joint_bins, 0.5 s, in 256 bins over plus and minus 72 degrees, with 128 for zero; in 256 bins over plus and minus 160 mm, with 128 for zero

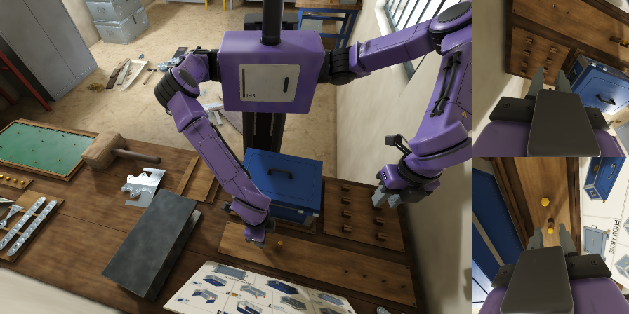R joints 112 2 44 67 -24 -63 -22, 585 1 89, 3 17 -98, 99 -17 0, 34. L joints 147 40 29 95 -25 -88 52, 521 300 242, 0 0 -100, -1 -100 0, 27. Torso joints 718. Base. Camera 815 -25 765, -62 -10 -78, -10 99 -4

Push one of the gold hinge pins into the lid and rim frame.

127 128 128 127 127 128 128 93 128 128 128 128 128 128 128 74 128 128 128 128
